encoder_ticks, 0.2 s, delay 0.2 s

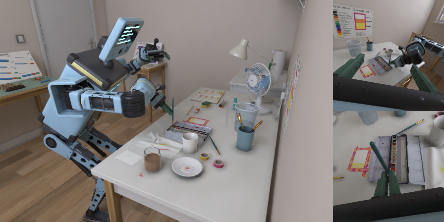R joints 130 22 -92 124 -133 101 104, 526 -54 100, 72 -7 -69, -9 -100 0, 6. L joints 49 82 25 133 -51 45 -19, 417 236 342, 48 -86 -19, -88 -48 -6, 110. Torso joints 241. Base. Camera 674 -1133 573, -14 91 -39, 99 15 -1
3532,2293,997,3458,537,3195,3230,6,2601,2979,2334,3556,1470,2558,1827,110,241,0,0,2048

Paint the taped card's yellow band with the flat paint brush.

3531,2293,1000,3455,544,3193,3226,0,2601,2979,2334,3556,1470,2559,1826,110,241,0,0,2048
